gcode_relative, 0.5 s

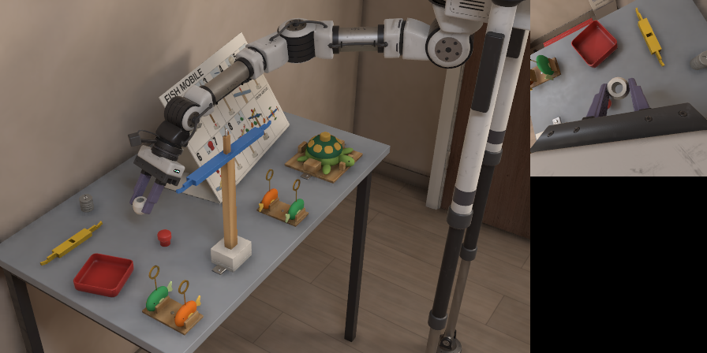R 737 577 96, 17 59 -79, 95 -30 -1, 35. Base. Camera -111 1557 1040, 39 -72 -57, -88 -47 0

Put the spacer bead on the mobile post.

G91 G1 X-55.6 Y-16.0 Z103.0 A0.1 B0.2 C12.8 S24.9
